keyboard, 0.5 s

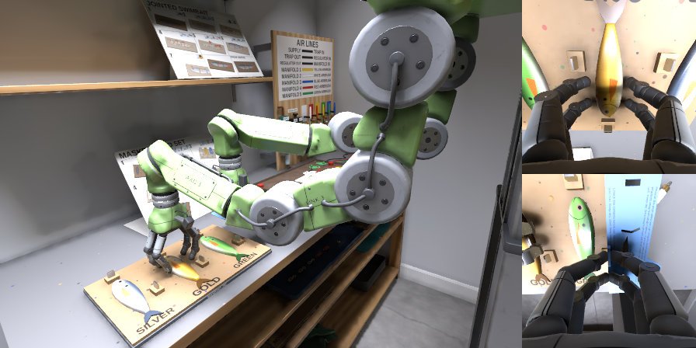R -91 349 729, 0 100 1, 67 -1 74, 0, tips 18 -6 146, 18 7 146, -18 4 145, -18 -5 145. L -237 400 624, -1 100 0, -66 -1 -75, 49, tips 19 31 146, 18 -34 146, -18 -34 146, -18 33 146. Base. Camera 439, -2 29 96, 100 6 0

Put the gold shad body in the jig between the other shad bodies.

R> a44 f5 s30 L> a33 r46 s36 thumb 0 1 0 index 0 1 0 middle 0 1 1 ring 0 -2 0
